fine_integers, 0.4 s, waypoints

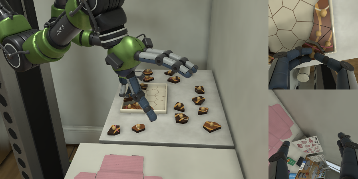R 775 -233 418, 85 -1 -53, 53 1 85, 126, tips 0 -75 146, 12 74 147, -12 74 147. L 316 238 44, 0 4 -100, 14 -99 -4, 5, tips 0 11 128, 12 -11 131, -12 -11 131. Base. Camera 1006 -660 687, -52 71 -47, 82 57 -4
77513,-23301,41759,16055,16054,8782,12610,0,-7488,14558,1151,7369,14671,-1152,7369,14671,31571,23839,4448,-30956,-2139,-24,494,0,1078,12840,1152,-1109,13051,-1151,-1143,13057,0,0,0

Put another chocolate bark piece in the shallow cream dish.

77478,-23322,41765,16052,16052,8782,12610,0,-7483,14560,1152,7360,14675,-1151,7360,14675,31550,23746,2903,-30795,-1862,0,0,0,701,12668,1152,-715,12855,-1152,-740,12857,5,-14,-2
